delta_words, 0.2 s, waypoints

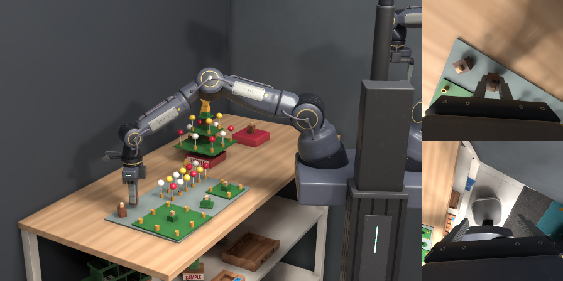R 662 602 2229, 0 100 0, 100 0 -8, 110. L -259 919 1899, 0 100 0, 9 0 100, 25. Base. Camera 962, 0 35 94, 100 0 0

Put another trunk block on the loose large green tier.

R right 0 tipaway 0 L right 36 up 18 near 28 cw 8 close 25 B500500500
